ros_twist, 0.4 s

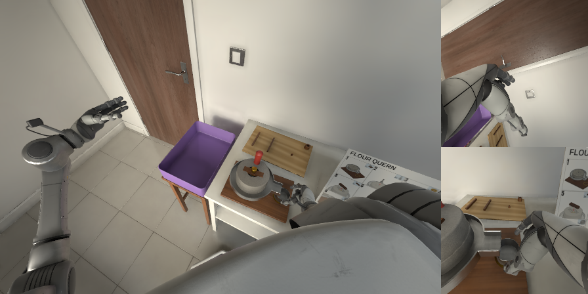R 275 -432 76, 47 20 -86, 38 -92 -1, 50, tips 11 6 134, 17 97 136, 7 46 75, -11 45 66. L 675 96 445, 0 -98 17, -96 5 29, 104, tips 9 10 133, 25 -112 135, 7 -113 135, -11 -113 131. Camera 121 -31 815, 56 -25 -79, -41 -91 0

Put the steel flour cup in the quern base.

right_twist: {linear: {x: -0.013, y: -0.006, z: 0.151}, angular: {x: 0.00, y: 0.00, z: 0.00}}
right_gripper: {position: 0.051}
right_thumb: {thumb_x: 0.000, thumb_y: 0.000, thumb_z: 0.000}
right_index: {index_x: -0.003, index_y: -0.001, index_z: 0.000}
right_middle: {middle_x: 0.000, middle_y: 0.002, middle_z: 0.008}
right_ring: {ring_x: 0.000, ring_y: -0.003, ring_z: 0.007}
left_twist: {linear: {x: 0.000, y: 0.000, z: 0.000}, angular: {x: 0.00, y: 0.00, z: 0.00}}
left_gripper: {position: 0.104}
left_thumb: {thumb_x: 0.000, thumb_y: 0.000, thumb_z: 0.000}
left_index: {index_x: 0.000, index_y: 0.000, index_z: 0.000}
left_middle: {middle_x: 0.000, middle_y: 0.000, middle_z: 0.000}
left_ring: {ring_x: 0.000, ring_y: 0.000, ring_z: 0.000}
